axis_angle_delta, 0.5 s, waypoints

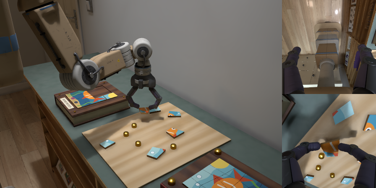R 28 -620 49, -1 0 -100, -74 -68 0, 35, tips 0 -26 131, 0 26 131. L 282 -30 330, 0 0 -100, 0 -100 0, 126, tips 0 75 146, 0 -74 147. Base. Camera -726 -132 551, 76 -48 -44, -55 -84 -3

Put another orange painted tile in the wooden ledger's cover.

right position: 5.6 3.2 1.8; rotation: 0.00 -0.01 1.00 34.2; gripper: 2.0; thumb: 0.0 0.9 -0.4; index: 0.0 -1.5 -0.6
left position: 0.0 0.0 0.0
